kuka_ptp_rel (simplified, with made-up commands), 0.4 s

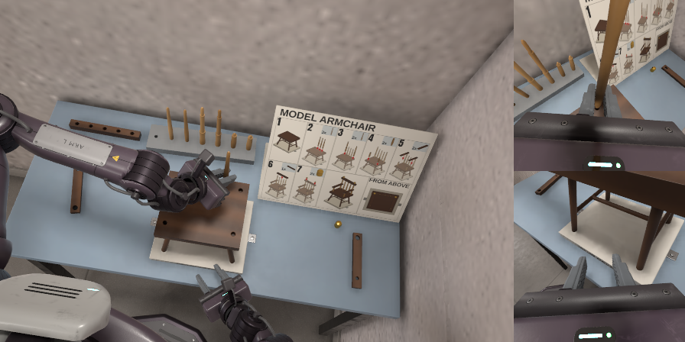R joints 63 71 -124 135 14 -19 -132, 331 -64 73, 47 67 -58, 82 -57 0, 40. L joints 95 33 -99 119 -50 -43 -43, 531 -16 228, 71 -33 -62, -42 -91 0, 12. Torso joints 661. Base. Camera 99 -167 1191, 44 9 -89, 39 -91 10

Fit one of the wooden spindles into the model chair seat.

L: PTP_REL {A1 -1.75, A2 -0.18, A3 -1.48, A4 -1.08, A5 2.99, A6 -0.75, A7 -2.29}
L: GRIP(0.3)
